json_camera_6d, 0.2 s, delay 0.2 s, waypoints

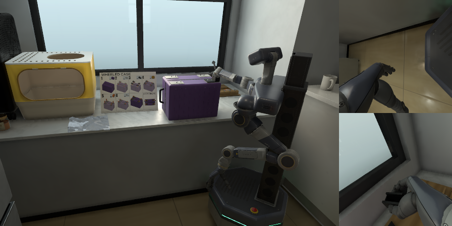R 389 -365 2296, -61 22 76, 72 -27 65, 28, tips 14 24 124, 23 66 125, 6 67 125, -10 43 56, -22 42 51. L 299 445 1378, 22 97 -5, 80 -21 -56, 96, tips 15 12 123, 21 -106 124, 4 -106 125, -13 -107 122, -28 -104 102. Base. Camera 1392, 3 -91 -41
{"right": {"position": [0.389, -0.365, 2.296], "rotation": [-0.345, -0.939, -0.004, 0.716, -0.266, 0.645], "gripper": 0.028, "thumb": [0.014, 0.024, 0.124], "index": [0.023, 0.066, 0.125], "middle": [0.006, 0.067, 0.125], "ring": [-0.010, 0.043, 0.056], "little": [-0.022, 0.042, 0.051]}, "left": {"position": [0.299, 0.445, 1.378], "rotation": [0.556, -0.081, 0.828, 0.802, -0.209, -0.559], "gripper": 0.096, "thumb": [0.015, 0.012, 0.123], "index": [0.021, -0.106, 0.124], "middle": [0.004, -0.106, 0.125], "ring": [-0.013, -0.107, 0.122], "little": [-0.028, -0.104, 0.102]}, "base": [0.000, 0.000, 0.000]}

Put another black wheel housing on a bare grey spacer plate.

{"right": {"position": [0.295, -0.377, 2.226], "rotation": [-0.466, -0.868, -0.172, 0.362, -0.365, 0.858], "gripper": 0.014, "thumb": [0.018, 0.053, 0.115], "index": [0.022, 0.052, 0.121], "middle": [0.005, 0.054, 0.120], "ring": [-0.011, 0.043, 0.056], "little": [-0.021, 0.041, 0.052]}, "left": {"position": [0.298, 0.445, 1.378], "rotation": [0.556, -0.083, 0.827, 0.802, -0.208, -0.560], "gripper": 0.096, "thumb": [0.015, 0.012, 0.123], "index": [0.021, -0.106, 0.124], "middle": [0.004, -0.106, 0.125], "ring": [-0.013, -0.107, 0.122], "little": [-0.028, -0.104, 0.102]}, "base": [0.000, 0.000, 0.000]}
